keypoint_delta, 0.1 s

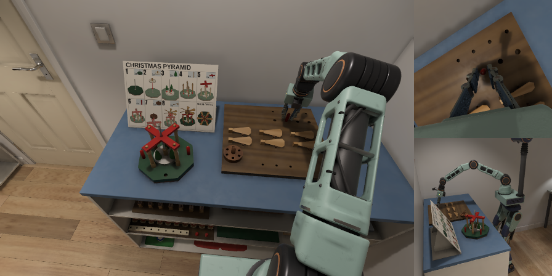R 386 621 704, 10 95 29, 94 0 -34, 26. Base. Head 5 48. Camera 679, 0 74 67, 100 0 0

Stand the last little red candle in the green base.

R500499500524500491476500509 B500500500 E500500
